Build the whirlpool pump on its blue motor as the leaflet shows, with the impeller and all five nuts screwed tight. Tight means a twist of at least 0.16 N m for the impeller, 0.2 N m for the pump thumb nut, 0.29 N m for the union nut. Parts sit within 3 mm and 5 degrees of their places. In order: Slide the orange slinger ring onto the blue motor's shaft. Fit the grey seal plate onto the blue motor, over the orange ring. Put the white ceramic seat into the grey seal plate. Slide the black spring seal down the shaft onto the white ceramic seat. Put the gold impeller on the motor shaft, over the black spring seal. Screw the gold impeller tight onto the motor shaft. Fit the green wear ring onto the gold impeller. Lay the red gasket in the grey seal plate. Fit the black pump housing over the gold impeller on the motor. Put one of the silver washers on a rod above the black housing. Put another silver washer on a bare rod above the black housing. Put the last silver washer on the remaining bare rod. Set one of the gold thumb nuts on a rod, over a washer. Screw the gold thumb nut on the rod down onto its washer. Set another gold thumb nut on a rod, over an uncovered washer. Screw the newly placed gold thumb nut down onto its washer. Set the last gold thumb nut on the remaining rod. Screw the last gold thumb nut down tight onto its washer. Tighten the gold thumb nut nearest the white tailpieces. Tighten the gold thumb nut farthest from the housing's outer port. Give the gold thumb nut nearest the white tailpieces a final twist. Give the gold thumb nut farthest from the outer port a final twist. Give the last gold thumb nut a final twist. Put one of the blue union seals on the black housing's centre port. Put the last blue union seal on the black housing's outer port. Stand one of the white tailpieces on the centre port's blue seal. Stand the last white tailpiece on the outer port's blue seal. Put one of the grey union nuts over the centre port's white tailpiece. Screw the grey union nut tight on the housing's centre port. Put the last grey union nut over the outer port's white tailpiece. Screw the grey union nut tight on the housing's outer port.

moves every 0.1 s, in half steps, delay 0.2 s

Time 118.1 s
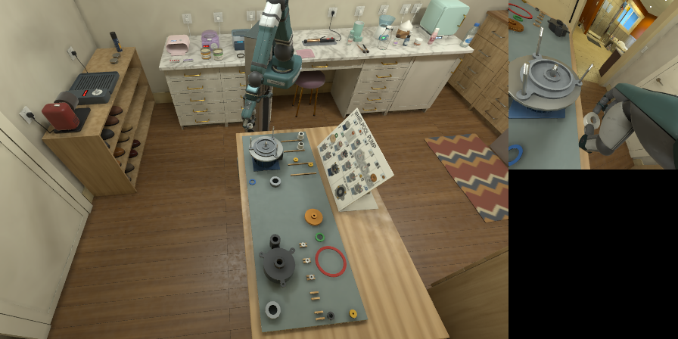C552 R497720501508600496449501414015t517526607i517566608m506545563e529603584

R560478414499484499500t501507497i502491496
R558486421499486499500t501509497i502490496
R552498432499488499500t501510496i502489495
R531516459499492501500
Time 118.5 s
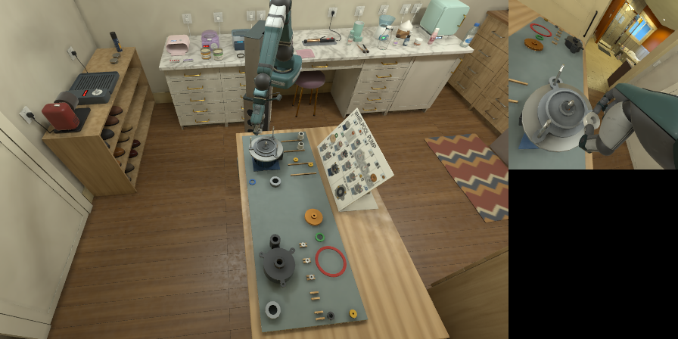C552 R507714485508600497459501409015t517526607i517566608m506545563e532606578

R512526487
R504518499t500508496i501491496
Rt500505498i501494498
Rt500504498i501495498
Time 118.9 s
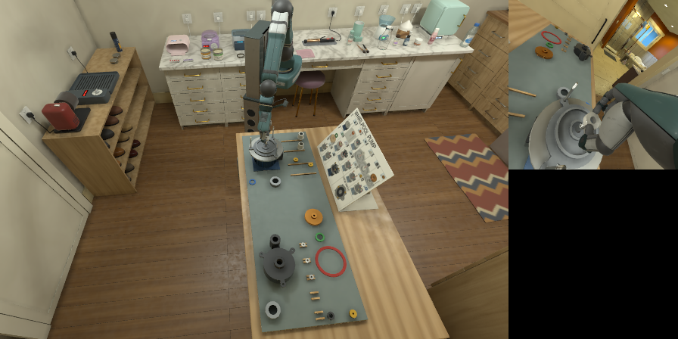C552 R516716473508600498466501406015t518526607i517566608m506545563e533610571

hold
hold
R501506501
R501510501
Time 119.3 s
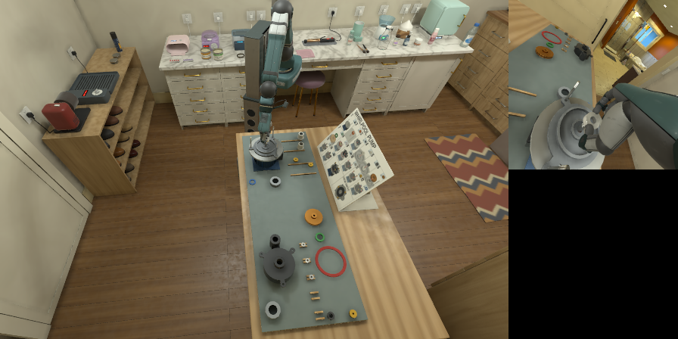C552 R516717473508600497466500406015t518526607i517566608m506545563e533610570

R501508501
hold
hold
hold
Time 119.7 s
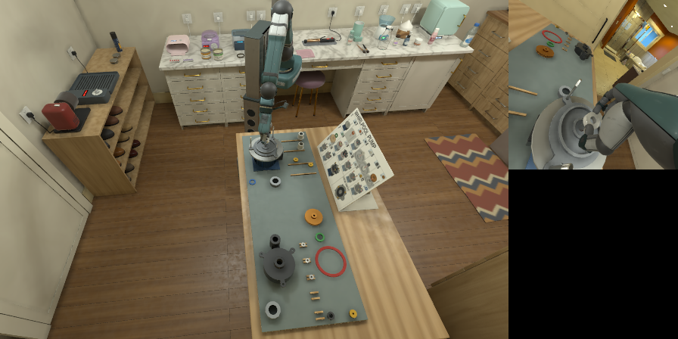C552 R516719474508600497466500406015t518526607i517566608m506545563e533611570

R500502500
R500506500
R500510500
R500510500
R500510500
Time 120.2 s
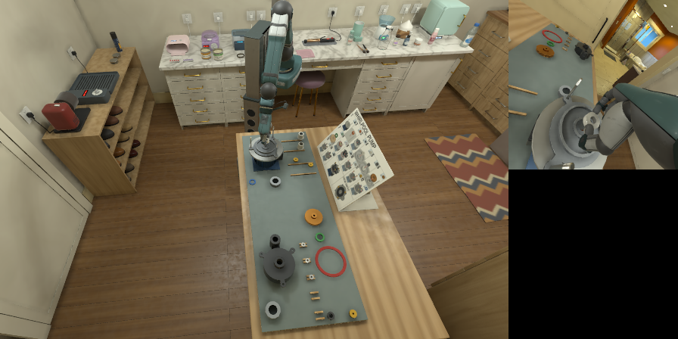C552 R516719474508600497466500406015t518526607i517566608m506545563e533611570

R500512500
R500512500
R500510500
R500510500
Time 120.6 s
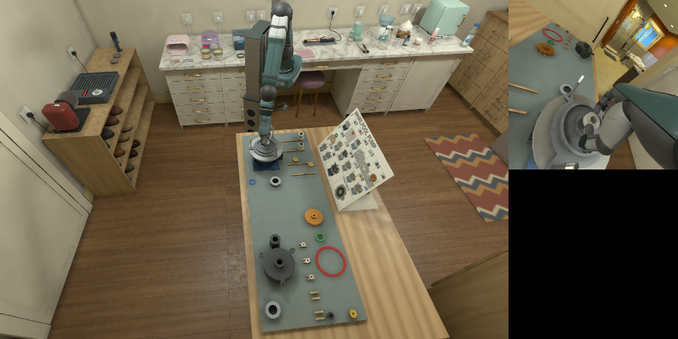C552 R516722474508600497466500406015t518526607i517566608m506545563e533612568

R501512501
R501512501500500500500
R501510501
R500510500t500505498i501493498
